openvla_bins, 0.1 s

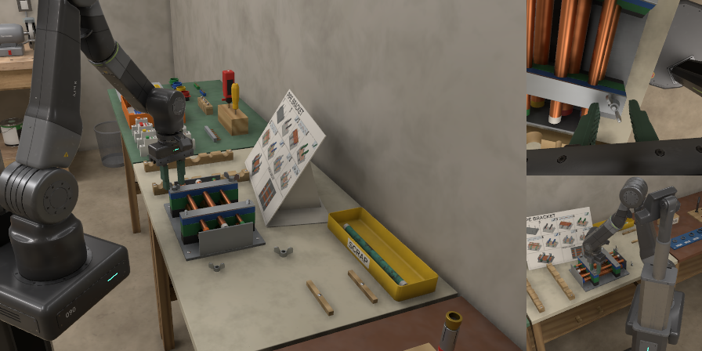R -245 19 1322, -1 89 45, -75 29 -59, 36. Base. Camera 724, 2 -89 -45

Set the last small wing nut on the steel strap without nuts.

130 124 122 128 128 128 84 128 128 128
